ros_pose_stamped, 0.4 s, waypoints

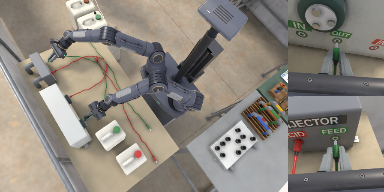R 647 -598 70, 80 -1 -60, -1 -100 0, 13. L 651 -111 68, 76 -12 -64, -1 -98 18, 13. Base. Camera 650 204 1238, -31 -19 -93, -80 58 15
right_pose: {position: {x: 0.6473, y: -0.5983, z: 0.0697}, orientation: {x: 0.894, y: -0.005, z: 0.448, w: 0.001}}
right_gripper: {position: 0.0129}
left_pose: {position: {x: 0.6514, y: -0.1107, z: 0.0680}, orientation: {x: 0.904, y: 0.035, z: 0.418, w: 0.082}}
left_gripper: {position: 0.0130}
base: {forward: 0.0000, left: 0.0000, turn_left: 0.000}

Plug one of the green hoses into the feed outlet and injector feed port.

right_pose: {position: {x: 0.6621, y: -0.5983, z: 0.0698}, orientation: {x: 0.896, y: -0.005, z: 0.443, w: 0.002}}
right_gripper: {position: 0.0000}
left_pose: {position: {x: 0.6666, y: -0.1107, z: 0.0684}, orientation: {x: 0.902, y: 0.033, z: 0.423, w: 0.078}}
left_gripper: {position: 0.0000}
base: {forward: -0.0001, left: 0.0001, turn_left: 0.000}
